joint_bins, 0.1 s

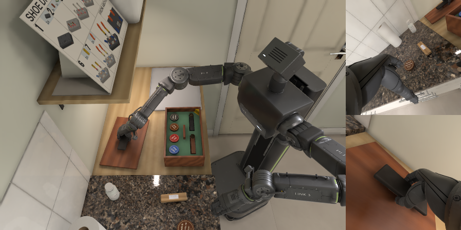R joints 91 27 -113 55 66 -58 75, 712 -279 27, 0 -1 -100, 83 -56 0, 23, tips 13 20 103, 20 58 105, 5 55 104, -8 33 50, -18 34 45. L joints -15 119 16 124 92 -42 36, 469 284 190, 0 0 -100, -97 25 0, 81, tips 13 10 103, 18 -89 104, 3 -90 105, -11 -90 102, -24 -88 86. Torso joints 732. Base. Camera 744 470 1088, -25 -58 -78, -90 43 -3

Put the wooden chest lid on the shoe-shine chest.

137 130 126 133 134 123 126 27 128 128 128 128 128 128 128 128 128 128 128 128 128 128 128 129 128 128 128 129 127 127 255 128 128 128 128 128 128 128 128 128 128 128 128 128 128 128 127 128 128 128
